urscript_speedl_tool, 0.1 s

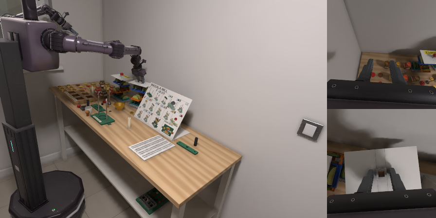R -136 487 1643, 21 91 37, 87 0 -49, 36. L -768 196 1934, 59 62 52, 66 0 -75, 37. Base. Camera 721, 4 40 92, 99 -10 0

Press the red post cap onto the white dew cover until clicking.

speedl(in_tool([-0.002, 0.000, -0.030, 0.00, 0.00, 0.00]), a=5) # right
rq_move(170) # right
speedl(in_tool([0.000, 0.000, 0.000, 0.00, 0.00, 0.00]), a=5) # left
rq_move(169) # left
set_base([0.000, 0.000, 0.00])
